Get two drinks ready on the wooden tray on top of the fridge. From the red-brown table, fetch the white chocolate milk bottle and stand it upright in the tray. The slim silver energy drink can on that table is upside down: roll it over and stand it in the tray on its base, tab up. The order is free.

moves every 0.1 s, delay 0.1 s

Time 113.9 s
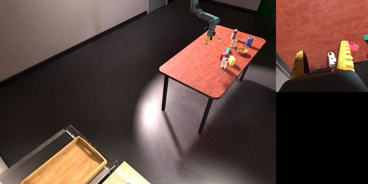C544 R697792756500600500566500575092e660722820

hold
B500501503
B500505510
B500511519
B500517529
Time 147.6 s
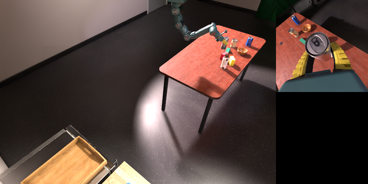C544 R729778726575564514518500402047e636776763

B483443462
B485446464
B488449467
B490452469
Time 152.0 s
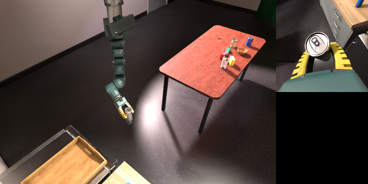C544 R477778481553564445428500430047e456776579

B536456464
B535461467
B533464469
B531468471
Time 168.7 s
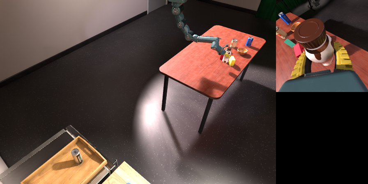C544 R747811724581557513517500401060e643775766

R502452499500509500500
R501455499500512499500
R501463500500512499500
R502470499500510499500
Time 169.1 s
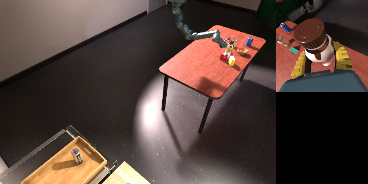C544 R747791724582558503504500400060e643775769

R502479499500507499500
R501487499500504499500
R500493500500502500500
hold
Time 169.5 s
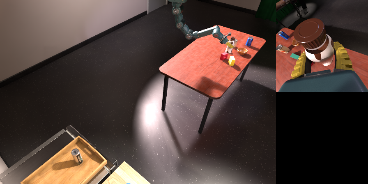C544 R747782724582557494492500400060e644775770

hold
hold
hold
hold
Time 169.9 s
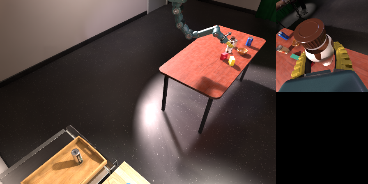C544 R747781724582557493492500400060e644774771

R501498499
hold
hold
hold
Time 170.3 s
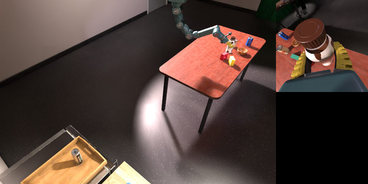C544 R747781723582557493492500400060e644774770

hold
R500499500 B499499499
B499497496
B498494493
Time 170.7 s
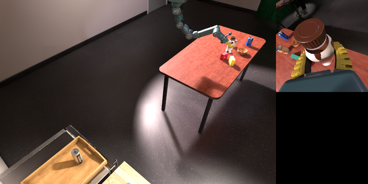C544 R747781723582557493492500400060e644774770

B497492491
B496490488
B495488486
B495485483
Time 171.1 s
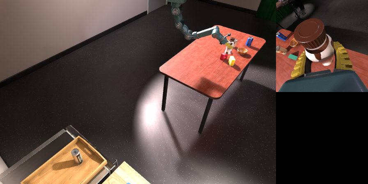C544 R743781717581557491489500401060e641774767

B495482480
B494480478
B493478476
B492475473
